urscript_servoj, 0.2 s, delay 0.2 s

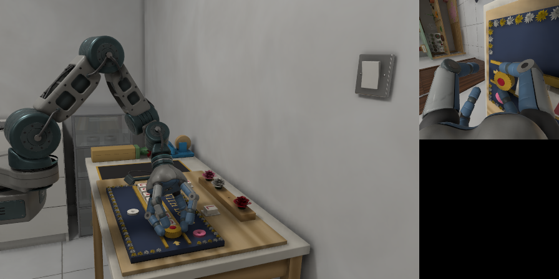R joints 48 -63 35 122 49 26 -52, 495 -276 73, 2 -70 -71, 69 53 -50, 64, tips 0 -41 157, 42 0 158, 0 42 157, -41 0 157. Torso joints 561. Camera 271 -1071 484, 35 91 -22, 93 -36 3
servoj([0.8358, -1.1064, 0.6155, 2.1279, 0.8537, 0.4463, -0.9145])
rq_move(154)
set_thumb([0.000, -0.041, 0.157])
set_index([0.042, 0.000, 0.158])
set_middle([0.000, 0.042, 0.157])
set_ring([-0.041, 0.000, 0.157])
set_torso([0.561])

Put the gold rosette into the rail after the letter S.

servoj([0.8356, -1.1056, 0.6247, 2.1273, 0.8502, 0.4399, -0.9071])
rq_move(177)
set_thumb([0.000, -0.041, 0.158])
set_index([0.036, 0.000, 0.156])
set_middle([0.000, 0.036, 0.156])
set_ring([-0.041, 0.000, 0.158])
